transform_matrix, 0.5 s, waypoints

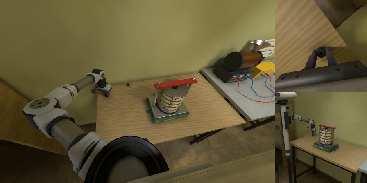R 797 136 24, 1 0 -100, 48 88 0, 30. Base. Camera 246 -15 675, 63 -13 -77, -20 -98 0
matrix: -0.878 0.478 0.007 0.797 0.478 0.878 0.001 0.136 -0.006 0.005 -1.000 0.024; gripper: 0.030
base: 0.000 0.000 0.000

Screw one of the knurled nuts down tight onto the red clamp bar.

matrix: -0.996 -0.085 0.010 0.721 -0.086 0.996 -0.004 0.017 -0.010 -0.004 -1.000 0.164; gripper: 0.000
